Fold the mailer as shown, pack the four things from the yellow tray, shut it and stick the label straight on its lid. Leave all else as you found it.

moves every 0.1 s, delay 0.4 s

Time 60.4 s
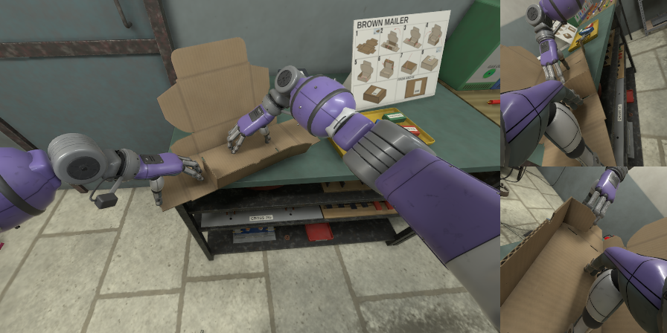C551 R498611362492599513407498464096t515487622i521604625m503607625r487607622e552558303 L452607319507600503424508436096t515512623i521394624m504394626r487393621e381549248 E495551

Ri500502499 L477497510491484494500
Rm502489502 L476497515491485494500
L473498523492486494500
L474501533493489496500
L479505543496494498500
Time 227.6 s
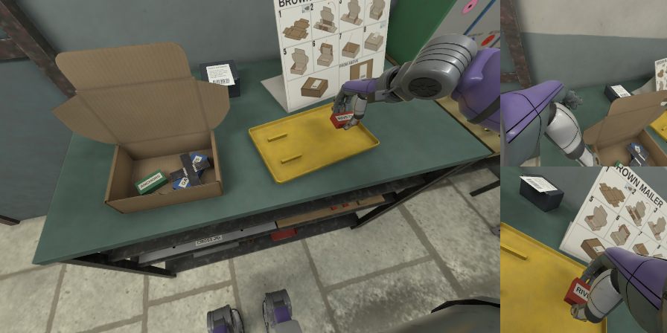C558 R557591345500600500471500596036t516522624i521572625m504573625r487572622e618533270 L401539309561579507517496401096t515512623i521394624m504394625r487393622e375528212 E486558

R445492480500489500500t499514497
R447492479500490500500e470518529
R447491478501492501500e466516530
R448490477501493501500e461515530
R447490476501494501500e456515530
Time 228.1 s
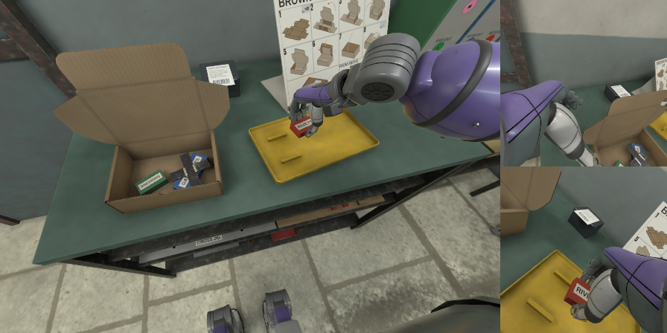C558 R528589336502600500448501585036t516522624i521572625m504573625r487572622e609544283 L401539309561579507517496401096t515512623i521394624m504394625r487393622e375528212 E486558

R448489477502494500500
R447489476502495500500
R447490477501495500500
R446492478501496501500
R447492481501497501500
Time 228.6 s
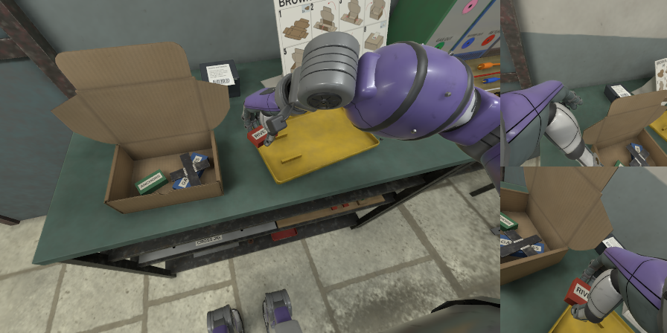C558 R501584324501600501436500577036t515522624i521572625m504573625r487573622e590553298 L401539309561579507517496401096t515512623i521394624m504394625r487393622e375528212 E486558

R445494482e439499511
R445495485e440496507
R444498487499501501500e440497501
R444501489498502501500e443498497
R446505492498503501500e447498492
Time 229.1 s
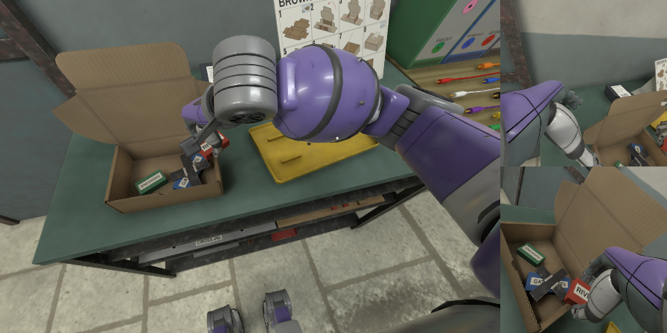C558 R474580313500600504430497572036t515522624i521572625m504573625r487573622e561557309 L401539309561579507517496401096t515512623i521394624m504394625r487393622e375528212 E486558

R449511493498503501500e453500489
R464524495499503501500
R482537498
R496544500
R500543501
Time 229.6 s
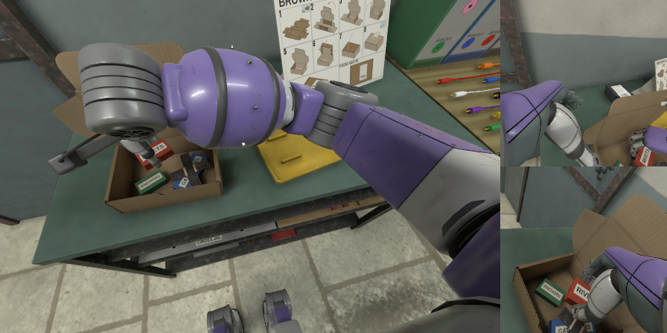C558 R445579307500600502432499573036t515522624i521572625m504573625r487573622e531556310 L401539309561579507517496401096t515512623i521394624m504394625r487393622e375528212 E486558

R501533500
R501523500t500510498i499494499m500497499r501498499
R501510500t500503500i500498500m500499500r500499500
Rt500499500i500501500m500501500r500501500
Rt500499500m500502500r500502500
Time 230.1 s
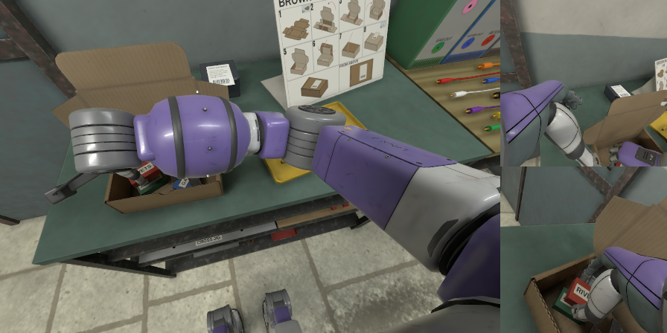C558 R435597305500600501434499575036t515522624i521572625m504573625r487573622e524563304 L401539309561579507517496401096t515512623i521394624m504394625r487393622e375528212 E486558

R500502500t500499500i500502500m500502500r500503500
Rt500498500i500502500m500503500r500503500
Rt500495500i500506500m500506500r500506500
Rt500493500i500507500r500507500
Rt500495500i500505500m500504500r500505500
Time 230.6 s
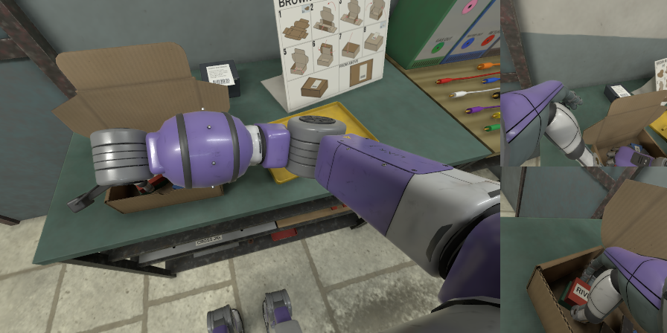C558 R435603305499600501434499575040t515519624i521574626m504574625r487574622e526566303 L401539309561579507517496401096t515512623i521394624m504394625r487393622e375528212 E486558

hold
hold
hold
R500490500e499492504
R500478500
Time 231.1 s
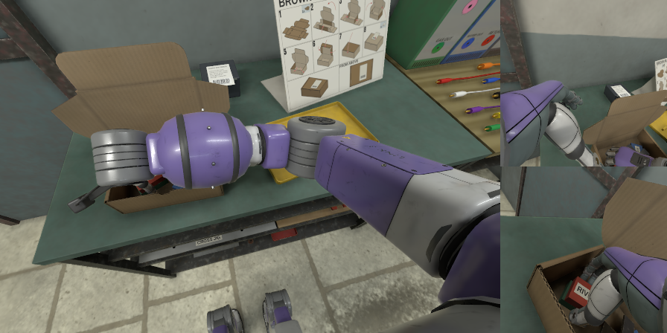C558 R435603305499600501434499575053t515513624i521581626m504581625r487582622e526566303 L401539309561579507517496401096t515512623i521394624m504394625r487393622e375528212 E486558

R500463500
R502454500t500504500i500497500m500498500r500497500
R513454504499501501500t500506500i500495500m500492500r500495500
R526462507498503502500t500506500i500495500m500495500r500495500e519486513
R540476511497504504500t500504500i500494500m500495500r500495500
R548488513497504505500t500504500i500494500m500496500r500495500
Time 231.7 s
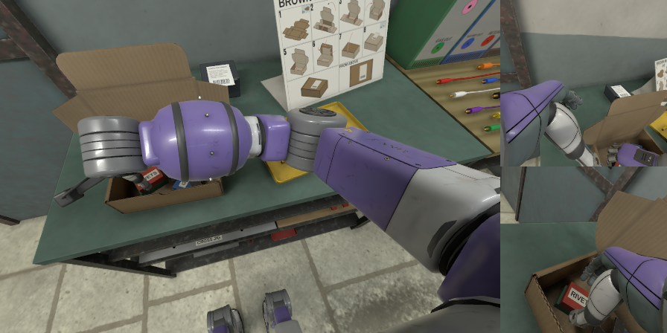C558 R435595305499600501434499575054t515513624i521581626m504581625r487582622e524562305 L401539309561579507517496401096t515512623i521394624m504394625r487393622e375528212 E486558

R553494514496504505500i500496500r500496500
R553494514495504506500t500508499i500495499r500497500
R553492513495504506500t500501500i500499500e561502496
R553490513495504506500i500501500
R553489514495503506500
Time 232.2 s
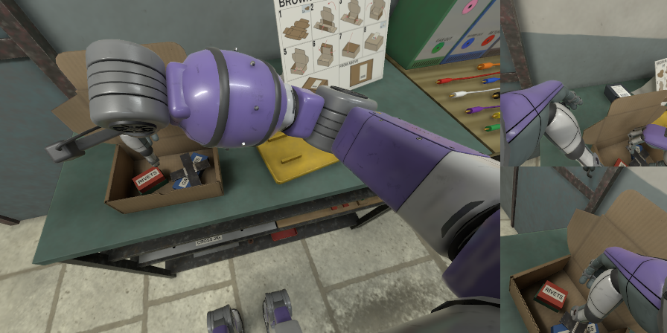C558 R450578309494600498438498578039t515520624i521573626m504573625r487575622e537558310 L401539309561579507517496401096t515512623i521394624m504394625r487393622e375528212 E486558

R553490515495503507500t500499500i500501500
R551492516495504507500
R551494518496505507500
R549498522496505506500
R548501525496506506500e549483468
